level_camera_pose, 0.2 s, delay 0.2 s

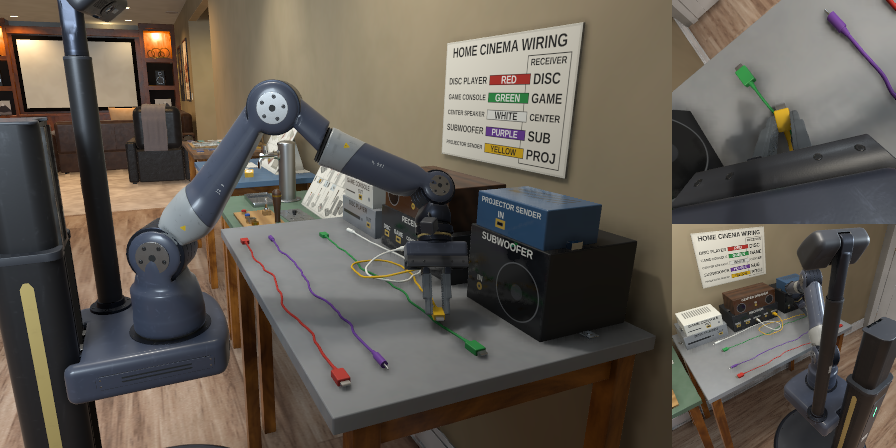R 183 385 819, -1 88 -48, -100 -1 1, 20. Base. Camera 420, 0 26 96, 100 1 0
R546596455499588452400499501020 B500500500

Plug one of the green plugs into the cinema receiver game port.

R553596455512588453404499473000
